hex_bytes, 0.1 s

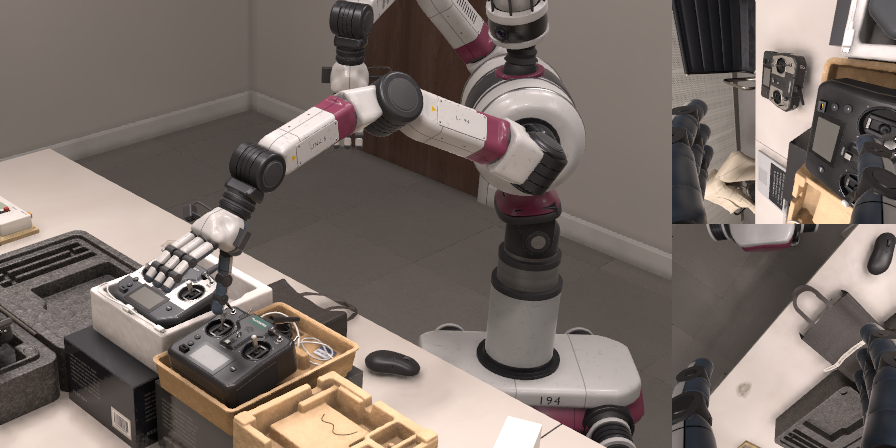R 49 845 2199, 0 100 0, -1 0 -100, 126, tips 0 -75 145, 23 74 147, 0 74 147, -23 74 147. L -212 908 1600, -44 78 -45, 55 63 55, 126, tips 0 77 145, 23 -74 147, 0 -74 147, -23 -74 147. Camera 1248, 1 44 90, 100 -3 0

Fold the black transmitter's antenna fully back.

8008018008008008000008008008008008008008008008008008008007CB87B77C7B67FF7FE0008007F3803800800800800800800800800800
